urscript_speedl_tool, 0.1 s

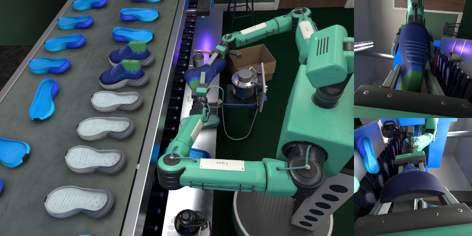R 64 880 979, -56 10 -82, 6 -99 -16, 89. L 30 889 930, 14 -13 98, -6 99 14, 54. Base. Camera 1920, -8 78 62, 99 11 0

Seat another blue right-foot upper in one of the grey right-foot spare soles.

speedl(in_tool([0.000, 0.000, 0.000, 0.00, 0.00, 0.00]), a=5) # right
rq_move(71) # right
speedl(in_tool([0.000, 0.000, 0.000, 0.00, 0.00, 0.00]), a=5) # left
rq_move(154) # left
set_base([0.000, 0.000, 0.00])
